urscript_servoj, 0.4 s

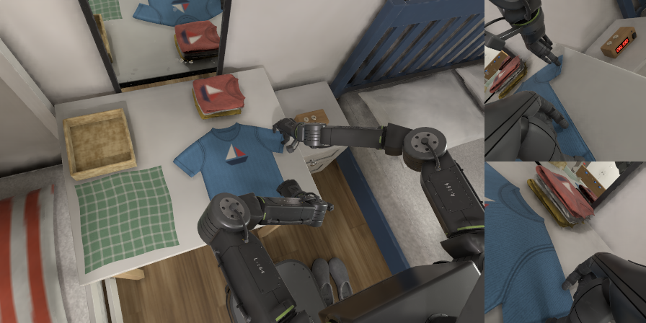R joints 85 20 -122 70 -127 32 -110, 646 -98 814, 3 0 -100, 98 21 3, 25, tips 12 13 105, 13 65 106, 5 37 62, -8 34 55, -18 33 50. L joints 79 12 -117 109 30 -76 110, 430 -36 814, 2 0 -100, -99 11 -2, 25, tips 13 -13 105, 13 -65 105, 5 -36 62, -9 -34 56, -18 -33 50. Torso joints 727. Base. Camera 265 346 1748, 32 -27 -91, -35 -92 15
servoj([1.4856, 0.3574, -2.1365, 1.2205, -2.2102, 0.5575, -1.9242]) # right
rq_move(175) # right
set_thumb([0.012, 0.013, 0.105]) # right
set_index([0.013, 0.065, 0.106]) # right
set_middle([0.005, 0.037, 0.062]) # right
set_ring([-0.008, 0.034, 0.055]) # right
set_little([-0.018, 0.033, 0.050]) # right
servoj([1.3778, 0.2086, -2.0466, 1.8952, 0.5209, -1.3321, 1.9259]) # left
rq_move(176) # left
set_thumb([0.013, -0.013, 0.105]) # left
set_index([0.013, -0.065, 0.105]) # left
set_middle([0.005, -0.036, 0.062]) # left
set_ring([-0.009, -0.034, 0.056]) # left
set_little([-0.018, -0.033, 0.050]) # left
set_torso([0.727])
set_base([0.000, 0.000, 0.0000])

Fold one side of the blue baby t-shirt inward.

servoj([1.4816, 0.3682, -2.1350, 1.2378, -2.2384, 0.5609, -1.9020]) # right
rq_move(209) # right
set_thumb([0.013, 0.020, 0.105]) # right
set_index([0.013, 0.056, 0.106]) # right
set_middle([0.005, 0.037, 0.063]) # right
set_little([-0.018, 0.033, 0.051]) # right
servoj([1.3751, 0.2066, -2.0477, 1.8764, 0.5163, -1.3204, 1.9185]) # left
rq_move(238) # left
set_thumb([0.012, -0.020, 0.105]) # left
set_index([0.013, -0.056, 0.106]) # left
set_middle([0.005, -0.037, 0.062]) # left
set_little([-0.017, -0.033, 0.051]) # left
set_base([0.000, 0.000, 0.0001])
